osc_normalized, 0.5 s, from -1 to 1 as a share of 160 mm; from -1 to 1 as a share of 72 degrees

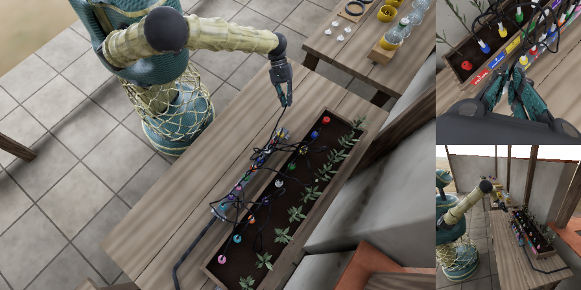R 760 32 156, 58 -38 -72, -80 -45 -41, 11. Camera 931 -605 1100, -28 30 -91, 81 59 -5

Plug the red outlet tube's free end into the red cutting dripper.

[0.118, 0.157, 0.158, -0.269, -0.235, 0.207, 1.00]
